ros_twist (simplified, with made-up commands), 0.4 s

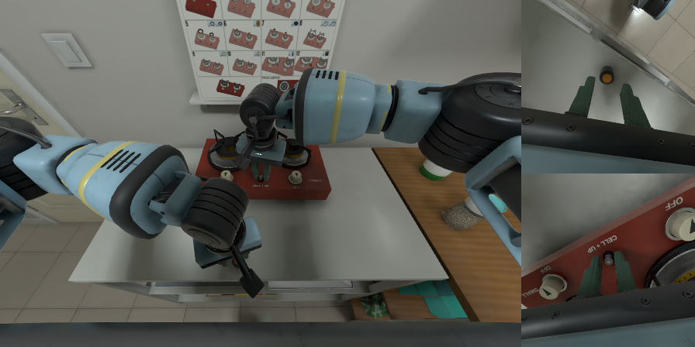R 542 -2 92, 1 0 -100, 26 96 0, 19. L 333 58 60, 0 0 -100, -34 94 0, 37. Base. Head 0 50. Camera 220 0 482, 64 0 -76, 0 -100 0

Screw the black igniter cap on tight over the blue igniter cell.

right_twist: {linear: {x: 0.000, y: 0.001, z: 0.033}, angular: {x: 0.00, y: 0.00, z: 0.00}}
right_gripper: {position: 0.019}
left_twist: {linear: {x: 0.000, y: -0.005, z: -0.010}, angular: {x: 0.00, y: 0.00, z: 0.07}}
left_gripper: {position: 0.037}
cmd_vel: {linear: {x: 0.000, y: 0.000}, angular: {z: 0.000}}
head: {pan: 0.00, tilt: 0.00}
